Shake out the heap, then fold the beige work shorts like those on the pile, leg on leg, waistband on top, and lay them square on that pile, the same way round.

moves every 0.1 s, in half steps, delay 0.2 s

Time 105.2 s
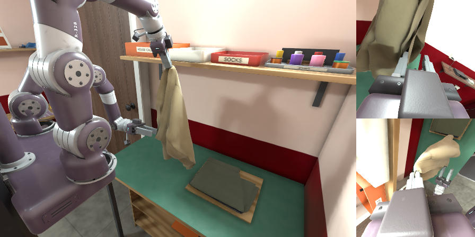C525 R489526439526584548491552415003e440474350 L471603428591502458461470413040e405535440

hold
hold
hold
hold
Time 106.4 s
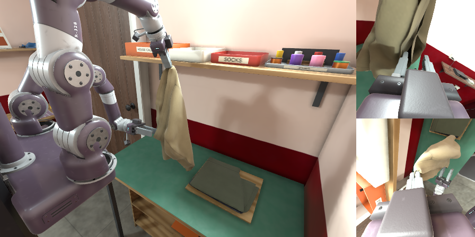C525 R489526439526584548491552415003e440474350 L471603428591502458461470413040e405535440

hold
hold
hold
hold
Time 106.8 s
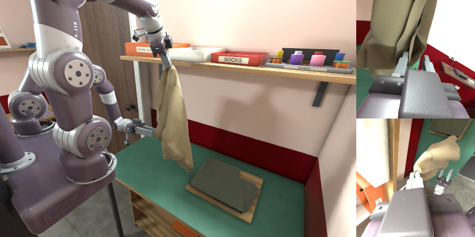C525 R489526439526584548491552415003e440474350 L471603428591502458461470413040e405535440

hold
hold
hold
hold
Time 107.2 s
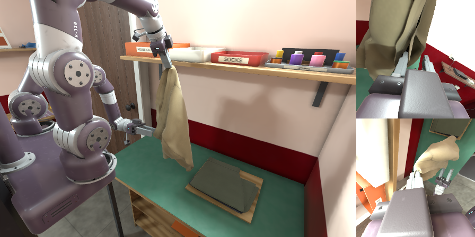C525 R489526439526584548491552415003e440474350 L471603428591502458461470413040e405535440

hold
hold
hold
hold
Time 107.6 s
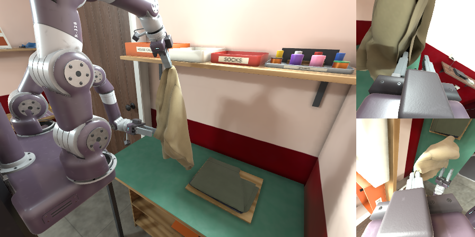C525 R489526439526584548491552415003e440474350 L471603428591502458461470413040e405535440

hold
hold
hold
hold
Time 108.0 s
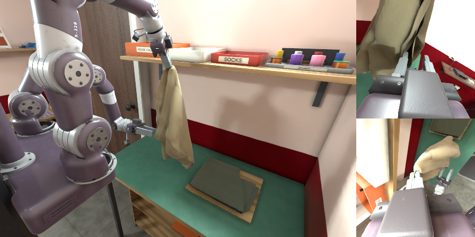C525 R489526439526584548491552415003e440474350 L471603428591502458461470413040e405535440

hold
hold
hold
hold
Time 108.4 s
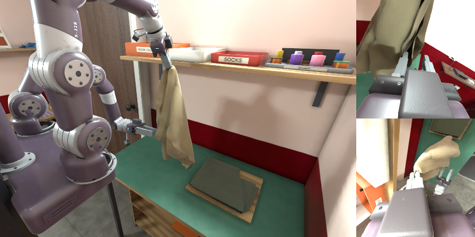C525 R489526439526584548491552415003e440474350 L471603428591502458461470413040e405535440

hold
hold
hold
hold
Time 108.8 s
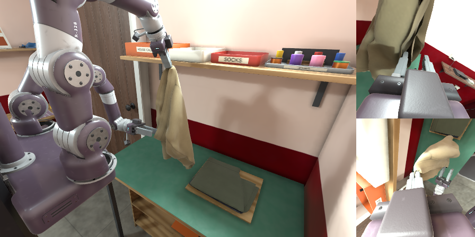C525 R489526439526584548491552415003e440474350 L471603428591502458461470413040e405535440

hold
hold
hold
hold
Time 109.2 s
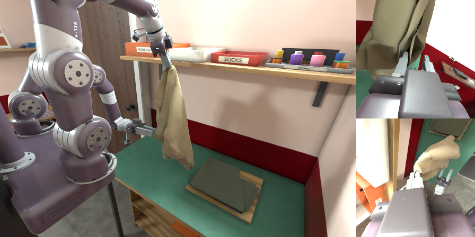C525 R489526439526584548491552415003e440474350 L471603428591502458461470413040e405535440

hold
hold
hold
hold
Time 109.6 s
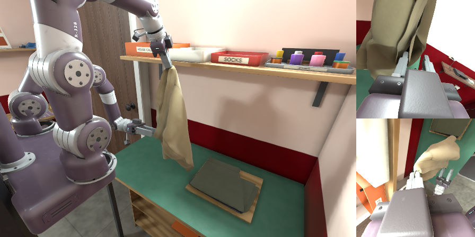C525 R489526439526584548491552415003e440474350 L471603428591502458461470413040e405535440

hold
hold
hold
hold
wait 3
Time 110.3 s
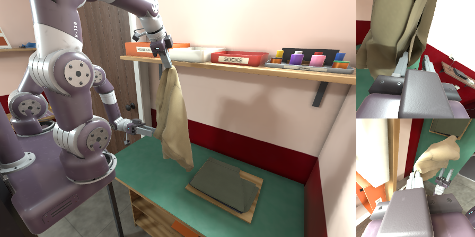C525 R489526439526584548491552415003e440474350 L471603428591502458461470413040e405535440

hold
hold
hold
hold
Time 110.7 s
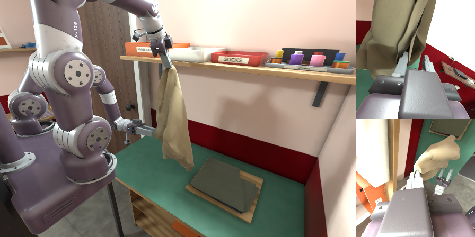C525 R489526439526584548491552415003e440474350 L471603428591502458461470413040e405535440

hold
hold
hold
hold
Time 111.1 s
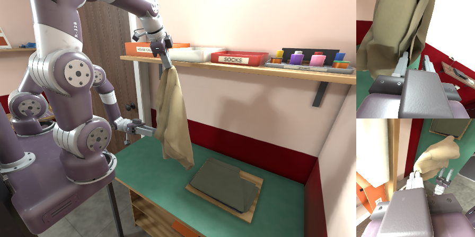C525 R489526439526584548491552415003e440474350 L471603428591502458461470413040e405535440

hold
hold
hold
hold
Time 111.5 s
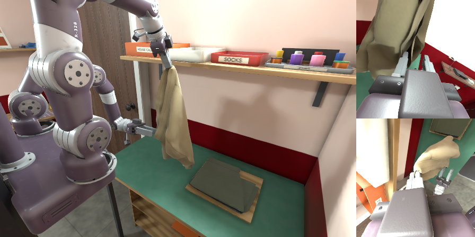C525 R489526439526584548491552415003e440474350 L471603428591502458461470413040e405535440

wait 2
L502498496
L504498496
L508498495
L507498493
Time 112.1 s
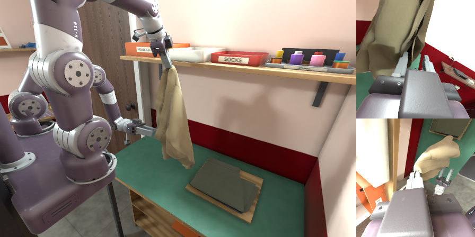C525 R489526439526584548491552415003e440474350 L471603428591502458461470413040e405535440

L509498493
L509500493
L509500493
L507498493
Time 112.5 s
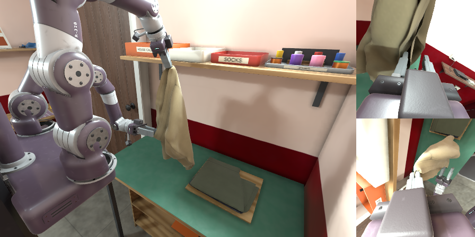C525 R489526439526584548491552415003e440474350 L474603427591502458461470413040e406536439

L505498493500498502500
L505498493e501500492
L502498496500500500500e499502494
Le500502498
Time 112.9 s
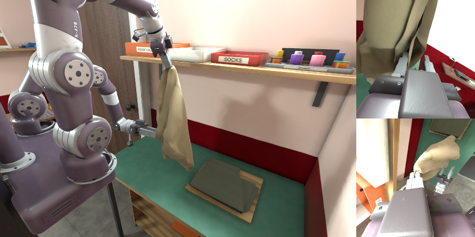C525 R489526439526584548491552415003e440474350 L476603426591502459461470413040e407536438

hold
hold
hold
hold
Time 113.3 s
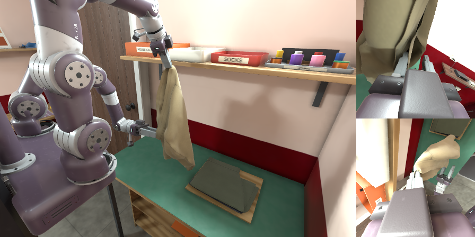C525 R489526439526584548491552415003e440475350 L476603425591502459461470413040e407536437

hold
hold
hold
hold
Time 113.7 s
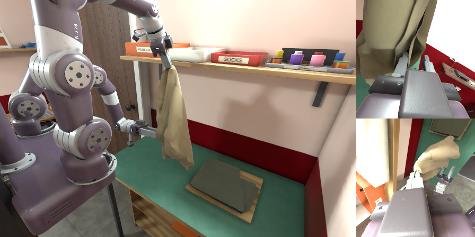C525 R489526439526584548491552415003e440475350 L476603426591502459461470413040e407536437

hold
hold
hold
hold
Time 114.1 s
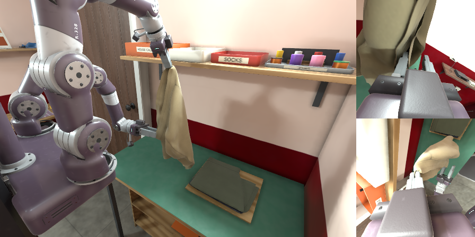C525 R489526439526584548491552415003e440475350 L476603426591502459461470413040e407536437

hold
hold
hold
hold
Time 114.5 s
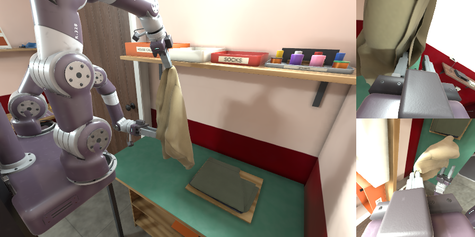C525 R489526439526584548491552415003e440475350 L476603426591502459461470413040e407536437

hold
hold
hold
hold
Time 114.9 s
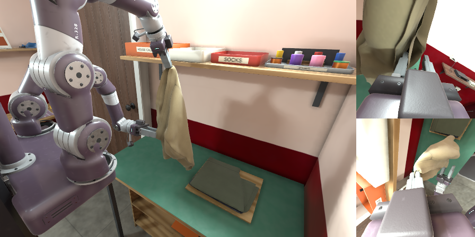C525 R489526439526584548491552415003e440475350 L476603426591502459461470413040e407536437

hold
hold
hold
hold
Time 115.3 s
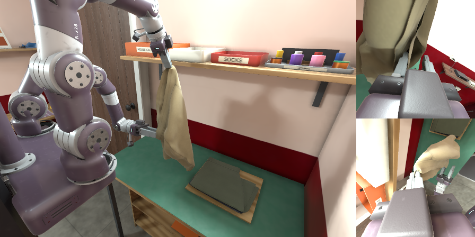C525 R489526439526584548491552415003e440475350 L476603426591502459461470413040e407536437

hold
L500494500
L502490500502500498497
L504488498
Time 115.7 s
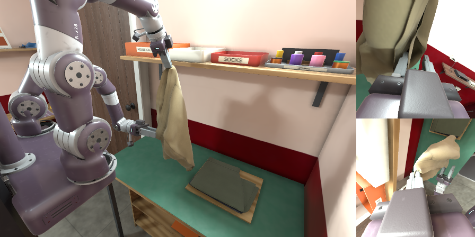C525 R489526439526584548491552415003e440475350 L476603426591502459461470413040e407536437

L504488498502502496500
L504488500502502496500
L506486499502500496500
L506482499502500496500
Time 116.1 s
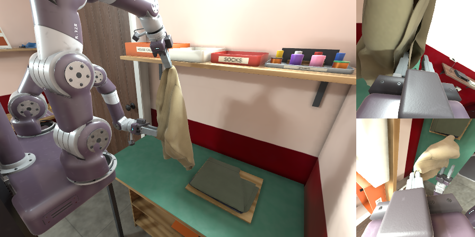C525 R489526439526584548491552415003e440475350 L477601426591501458460472413037e407535437

L506482497502502496497
L506482497502502496500
L506482497502502496500
L506484499502502496500
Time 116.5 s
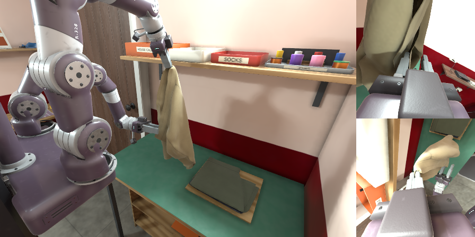C525 R489526439526584548491552415003e440475350 L479598426590499457459474413034e408534436

L506484499502500496497
L506484499502500496500
L504486498502502496500
L502488498502502496500
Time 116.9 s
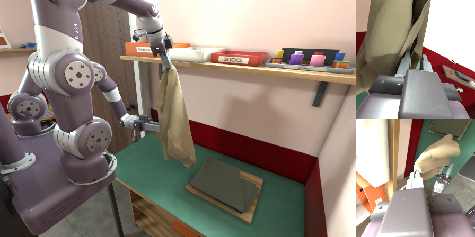C525 R489526439526584548491552415003e440475350 L481595426590497457457476413031e408533436

L502490500
L500494500502500498500
hold
L498498498
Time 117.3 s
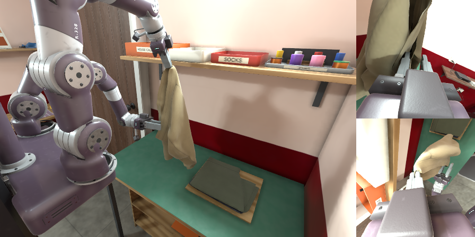C525 R489526439526584548491552415003e440475350 L482593426590495456456478413031e408532436

hold
hold
hold
hold
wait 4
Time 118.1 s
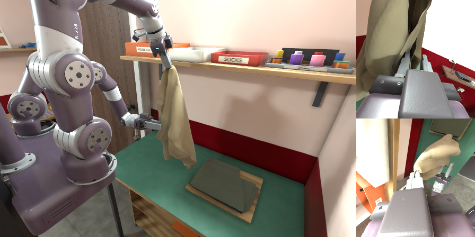C525 R489526439526584548491552415003e440475350 L482592426590495456456479413031e408532436

hold
L502498498500500500495
L506498499500500500485
L508498499
L508500499500500500493
L506500501
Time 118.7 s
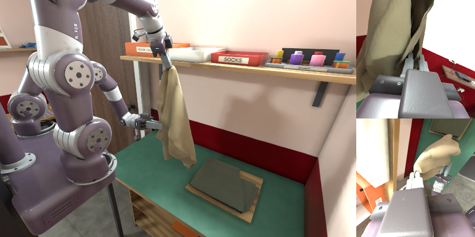C525 R489526439526584548491552415003e440475350 L483592426590495456456479413016e409532435

L504498502
hold
hold
L498498498500500500495
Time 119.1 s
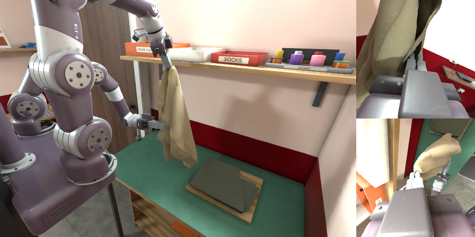C525 R489526439526584548491552415003e440475350 L485593426590495456456478413008e410533435

hold
hold
hold
hold
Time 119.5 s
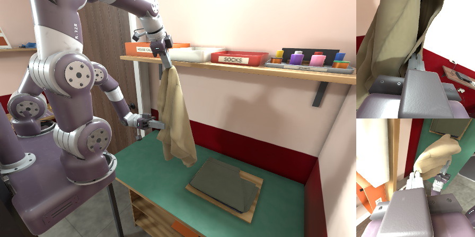C525 R489526439526584548491552415003e440475350 L485593426590495456456478413002e410533435

hold
hold
hold
L496498498
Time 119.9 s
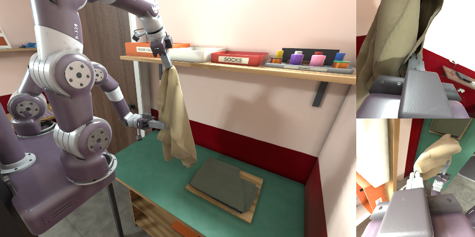C525 R489526439526584548491552415003e440475350 L485593426590495456456478413002e410533435

hold
hold
hold
hold
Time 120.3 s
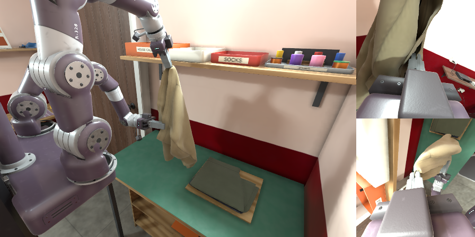C525 R489526439526584548491552415003e440475350 L485593426590495456456478413002e410533435

hold
hold
hold
hold
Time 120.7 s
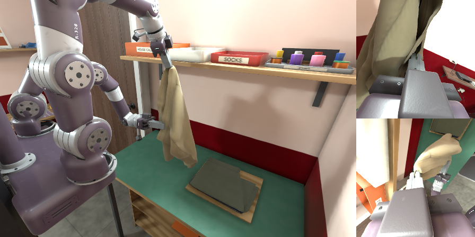C525 R489526439526584548491552415003e440475350 L485593426590495456456478413002e409533435

hold
hold
hold
hold
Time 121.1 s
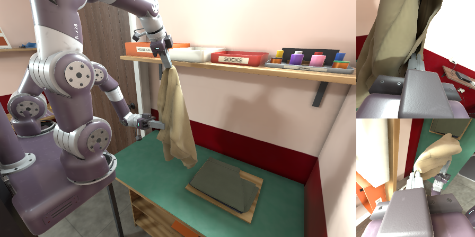C525 R489526439526584548491552415003e440475350 L485593426590495456456478413002e410533435

hold
hold
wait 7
R500500496498498498500 L505494512502486502500
R501504494496494496500 L511492525505474506500
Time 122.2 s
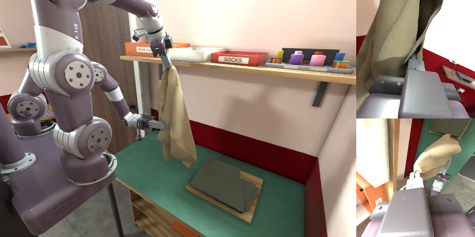C525 R489526439526584548491552415003e440475350 L485593426590495456456478413002e409533435

R503508492495494494500 L511494531505468508500
R505508493495494494500 L509498531507468509500
R505508493493494495500 L505500534507468509500
R505510493494494497500 L501500534507470511500
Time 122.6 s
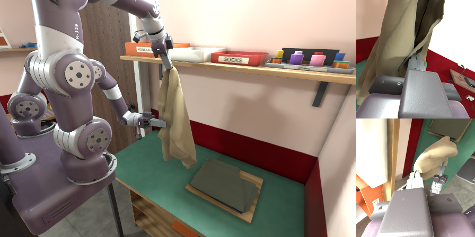C525 R490527438526584547494550414003e441475350 L487592431595499470470479407002e409529433

R505510493496492496500 L497502534507472513500
R505508493496492496500 L492504535510472515500
R505508493495494494500 L487506533510472515500
R505508493493494495500 L485508530508474517500
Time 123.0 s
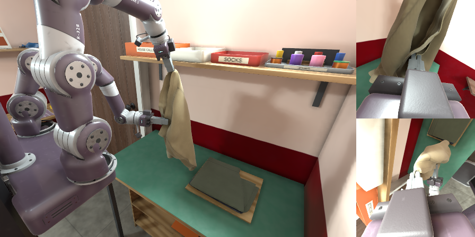C525 R492530437526586545500547411003e441475351 L488593438599508491492483402002e407524429

R505510493494494497500 L481508528508476517500
R505510493496494496500 L479506528510478517500
R505510493496494496500 L477506527510478519500
R505508493496494496500 L476506525510480519500
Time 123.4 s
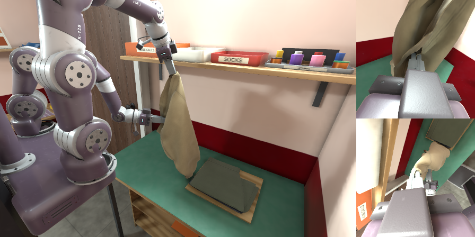C525 R494532436526587543505543410003e442475352 L485595445597520510512490401002e405519426

R505508493496492496500 L474506521508484519500
R505508493496492496500 L474504519508486519500
R505508493494494497500 L474502517508486521500
R505508491493494495500 L475502515508488521500
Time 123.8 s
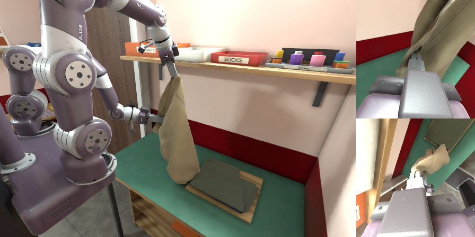C525 R496535435526587541511540409003e443476353 L480596451591532525526499404002e403514423

R505508491495492494500 L477502510508492519500
R505508491496492496500 L479498508510494519500
R505508491496494496500 L481496508510496519500
R505508491496494496500 L483494506508500519500
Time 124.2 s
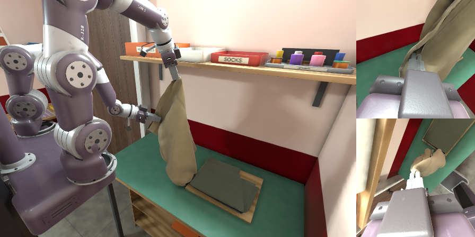C525 R497538434526588539517536408003e444476354 L475597454583543534533509406002e400509420

R505508491496494496500 L484492504508502519500
R505508491494494497500 L488488503510504519500
R503508492494492497500 L494484501512506517500
R503508492496492496500 L496480500512508515500
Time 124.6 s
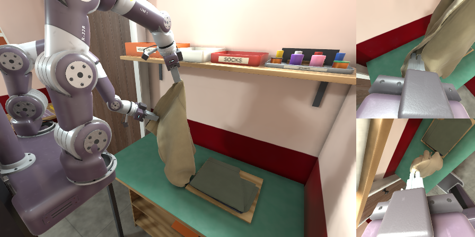C525 R499540433526589537522532408003e445476355 L472596455577552537532520407002e398505419

R505508491496494496500 L498480500512510517500
R505508491496494496500 L498478500512512517500
R505508491494492497500 L496478498512514517500
R503508492494492499500 L494478499512514517500
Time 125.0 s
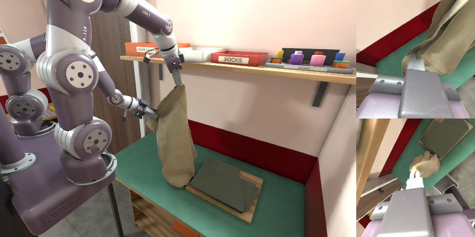C525 R500543431526590535527528408003e445476355 L471593456572559537523531408002e396501417

R503508492496494498500 L494478499512514517500
R503508492496494496500 L492480499512514519500
R503508490496492496500 L490478499512516519500
R503508490496492498500 L488478499510516519500
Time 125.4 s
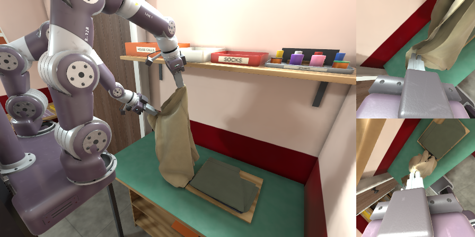C525 R502545430525591533532524408003e446476356 L470589456568564535509541409002e393497416

R505510491496492498500 L486478499510516519500
R505510491494492497500 L486478499510518521500
R503510492494494497500 L484478500510518521500e490480497
R503508492496494498500e502496504 L482474500510518521500e492476497
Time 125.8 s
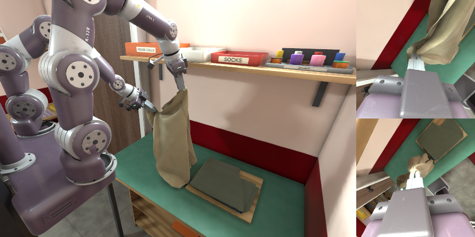C525 R504548428524592531538521410003e447477357 L468585456562571533491548413002e390493414

R503508490496492498500e502500502 L482474498510520521500e496468500
R503508490496492498500e504504502 L480476498510520521500e496470500
Re502502500 L478474498508520519500
L476472498508522519500
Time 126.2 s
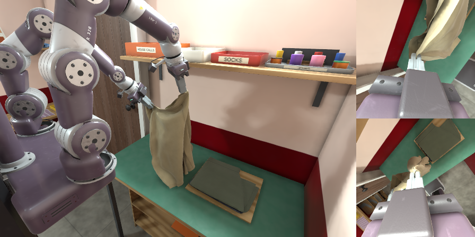C525 R505551427524593529543517411003e448476358 L465580455555578530471551419002e388488414

L476470498508522521500
R496496498 L474468499508522521500
L472466499508522519500
L472464501506524519500
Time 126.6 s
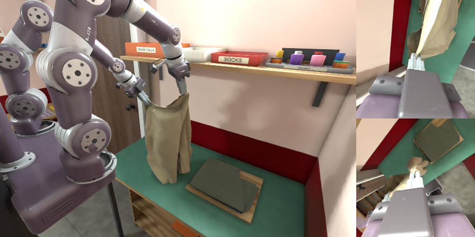C525 R505551426524593529544516412003e449477358 L461574455548584526452550428002e385483413

L472462501506524519500
R498498498 L472462499506522519500
L482476498503514512500
L492490499
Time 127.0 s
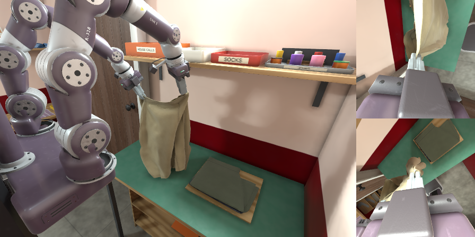C525 R505551426524593529544516412003e449477358 L456567455540589523433545441002e381481411

hold
hold
hold
hold
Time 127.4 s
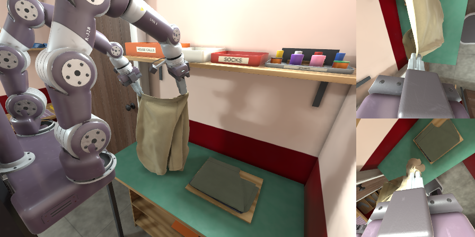C525 R505551426524593529544516412003e449477358 L454564455537591522427542446002e379480410

hold
hold
hold
hold
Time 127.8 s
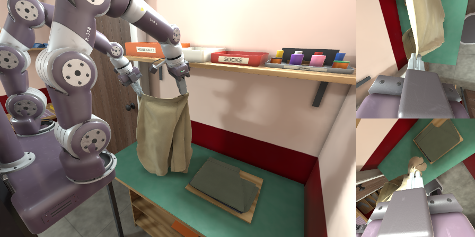C525 R505551426524593529544516412003e449477358 L454564455537590522427542446002e379480411

hold
hold
hold
hold
